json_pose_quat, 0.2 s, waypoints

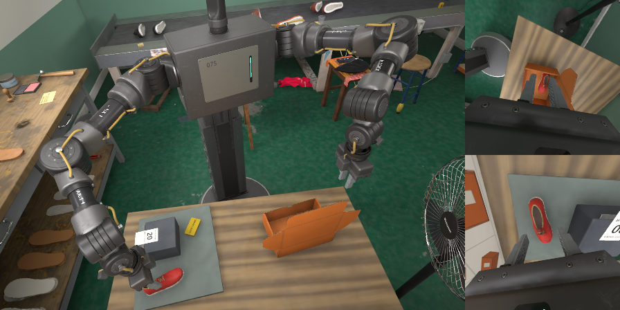R 543 -449 92, -2 21 -98, -100 -10 0, 58. L 560 212 237, 0 0 -100, 99 -11 0, 26. Base. Camera 929 -266 919, -67 20 -72, 36 93 -8
{"right": {"position": [0.543, -0.449, 0.092], "rotation": [0.069, -0.737, 0.668, 0.078], "gripper": 0.058}, "left": {"position": [0.560, 0.212, 0.237], "rotation": [0.001, -0.745, -0.667, -0.001], "gripper": 0.026}, "base": [0.000, 0.000, 0.000]}

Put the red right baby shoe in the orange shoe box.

{"right": {"position": [0.543, -0.449, 0.093], "rotation": [0.068, -0.736, 0.669, 0.077]}, "left": {"position": [0.560, 0.213, 0.237], "rotation": [0.001, -0.750, -0.662, -0.001]}}
